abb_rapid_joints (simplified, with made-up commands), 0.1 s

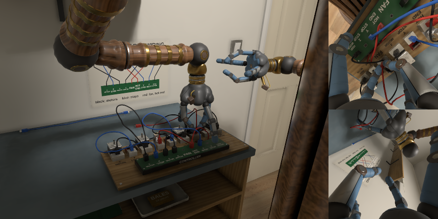R joints 99 47 -97 96 136 -70 -90, 582 -326 253, 33 94 0, 0 0 100, 24, tips 0 -22 179, 146 0 157, 0 22 179, -143 0 160. L joints 15 60 -99 100 62 -87 -2, 494 -114 45, -6 0 -100, 0 100 0, 4, tips 0 11 178, 116 0 176, 1 -13 179, -116 0 177. Torso joints 484. Base. Camera -176 386 451, 82 -44 -37, -47 -88 1
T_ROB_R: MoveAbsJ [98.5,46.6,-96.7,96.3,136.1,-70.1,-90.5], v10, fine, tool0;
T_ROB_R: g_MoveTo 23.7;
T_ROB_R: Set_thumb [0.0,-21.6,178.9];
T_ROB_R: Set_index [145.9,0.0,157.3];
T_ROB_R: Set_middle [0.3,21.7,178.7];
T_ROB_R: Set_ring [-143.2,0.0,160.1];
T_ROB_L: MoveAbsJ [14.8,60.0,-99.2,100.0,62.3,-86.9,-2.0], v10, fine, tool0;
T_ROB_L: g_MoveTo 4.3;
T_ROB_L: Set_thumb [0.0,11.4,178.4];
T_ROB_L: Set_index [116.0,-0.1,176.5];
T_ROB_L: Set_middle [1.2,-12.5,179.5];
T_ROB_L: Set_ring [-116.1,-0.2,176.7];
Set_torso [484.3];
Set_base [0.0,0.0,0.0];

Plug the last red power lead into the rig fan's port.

T_ROB_R: MoveAbsJ [98.4,46.6,-96.6,96.3,136.1,-70.1,-90.4], v10, fine, tool0;
T_ROB_R: g_MoveTo 24.1;
T_ROB_R: Set_thumb [0.0,-22.1,178.4];
T_ROB_R: Set_index [145.5,0.0,157.5];
T_ROB_R: Set_middle [0.3,21.7,178.4];
T_ROB_R: Set_ring [-147.3,0.0,156.0];
T_ROB_L: MoveAbsJ [14.9,59.6,-99.7,99.5,61.9,-86.5,-2.2], v50, fine, tool0;
T_ROB_L: g_MoveTo 0.0;
T_ROB_L: Set_thumb [0.0,-22.3,152.6];
T_ROB_L: Set_index [116.4,-0.1,176.1];
T_ROB_L: Set_middle [0.4,35.7,137.0];
T_ROB_L: Set_ring [-115.8,-0.2,176.8];
Set_base [0.1,-0.1,0.0];
